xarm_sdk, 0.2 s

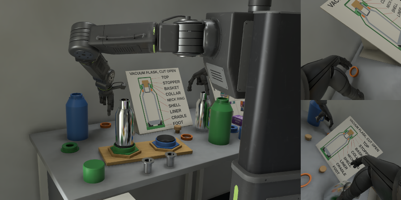R 471 -13 196, 0 0 -100, 85 53 0, 81, tips 13 -10 103, 20 89 104, 5 89 105, -8 34 55, -18 33 50. L 527 379 105, -1 -1 -100, -98 20 1, 70, tips 13 2 105, 20 -81 105, 5 -81 106, -9 -34 55, -18 -32 49. Base. Camera -761 537 501, 93 -25 -26, -25 -97 3
right.set_servo_cartesian([470.9, -13.4, 195.5, 179.8, 0.0, 121.9])
right.set_gripper_position(850)
right.move_thumb(12.7, -10.2, 103.2)
right.move_index(20.3, 89.2, 104.2)
right.move_middle(5.3, 88.9, 105.4)
right.move_ring(-8.3, 33.8, 55.3)
right.move_little(-18.3, 32.6, 50.0)
left.set_servo_cartesian([526.7, 378.6, 105.0, 179.3, -0.7, -101.8])
left.set_gripper_position(740)
left.move_thumb(12.7, 1.9, 104.8)
left.move_index(19.7, -80.7, 105.0)
left.move_middle(5.4, -81.0, 105.5)
left.move_ring(-8.6, -34.0, 55.1)
left.move_little(-18.0, -32.2, 49.5)
base.move(0.0, 0.0, 0.0)

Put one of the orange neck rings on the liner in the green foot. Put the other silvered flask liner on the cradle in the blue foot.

right.set_servo_cartesian([483.4, -50.2, 215.5, 180.1, 0.1, 121.8])
right.set_gripper_position(847)
right.move_thumb(12.6, -10.2, 103.2)
right.move_index(20.3, 89.3, 104.1)
right.move_middle(5.3, 88.8, 105.4)
right.move_ring(-8.3, 33.6, 55.3)
right.move_little(-18.1, 32.5, 49.4)
left.set_servo_cartesian([596.6, 384.2, 65.6, 179.8, 0.0, -84.6])
left.set_gripper_position(741)
left.move_middle(5.4, -81.8, 104.7)
left.move_ring(-8.7, -34.0, 54.9)
left.move_little(-17.8, -32.3, 49.4)
